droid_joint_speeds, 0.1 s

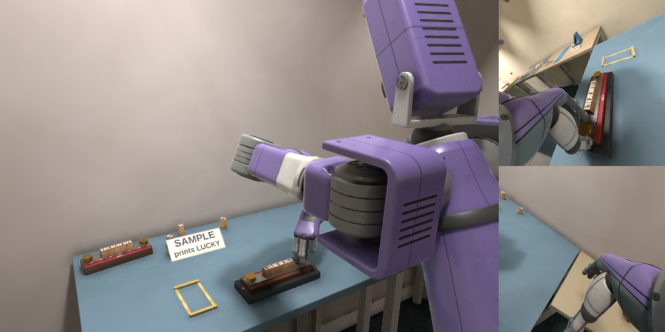R joints 25 80 11 126 -114 71 -144, 450 -351 184, 0 0 -100, 100 0 0, 96, tips 15 -12 123, 21 106 124, 4 106 125, -13 107 122. L joints 119 6 -114 87 109 -100 -155, 405 35 54, 0 0 -100, 60 -80 0, 26, tips 15 -25 124, 25 -67 126, 6 -65 126, -10 -43 56. Torso joints 406. Base. Camera -281 579 561, 84 -47 -27, -49 -87 -1

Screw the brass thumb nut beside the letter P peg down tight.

[0.00, -0.01, 0.01, 0.00, 0.00, 0.00, 0.00, 0.00, 0.000, 0.000, 0.000, 0.000, 0.000, 0.000, 0.000, 0.000, 0.000, 0.000, 0.000, 0.000, 0.00, 0.00, 0.00, 0.00, 0.00, 0.00, 0.00, 0.67, -0.001, -0.013, 0.000, 0.000, 0.000, 0.000, 0.000, 0.000, 0.000, 0.000, -0.004, 0.014, 0.000, 0.000, 0.000, 0.00]
